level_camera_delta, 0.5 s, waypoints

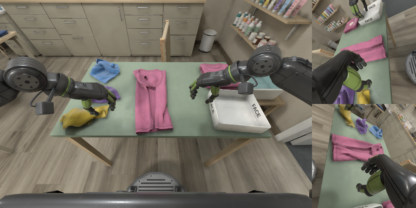R 184 370 319, 0 100 0, -86 0 51, 42, tips 15 19 124, 21 75 125, 4 76 126, -13 76 122, -28 78 109. L -198 369 260, 0 100 -1, -87 0 -49, 41, tips 14 -19 125, 21 -75 126, 4 -75 126, -13 -75 122, -28 -77 109. Base. Head 0 52. Camera 521, 0 79 62, 100 0 0

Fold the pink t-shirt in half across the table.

R410552470498545509501t500500500i500500500m500498500r500500500l500499500 L589549500496438492501t500500500i500501500m500501500l500500500 B500500500
